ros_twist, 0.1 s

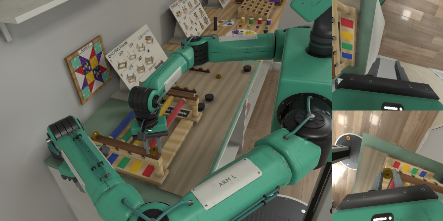R 502 218 1010, -1 0 -100, 90 44 -1, 29. L 643 402 1011, 0 -1 -100, -1 100 -1, 44. Base. Camera 159 780 1677, 35 -71 -61, -92 -37 -10

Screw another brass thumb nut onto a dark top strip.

right_twist: {linear: {x: 0.021, y: -0.059, z: -0.048}, angular: {x: 0.00, y: 0.00, z: 0.00}}
right_gripper: {position: 0.000}
left_twist: {linear: {x: 0.002, y: -0.004, z: 0.001}, angular: {x: 0.00, y: 0.00, z: 0.00}}
left_gripper: {position: 0.043}
cmd_vel: {linear: {x: 0.000, y: 0.000}, angular: {z: 0.00}}
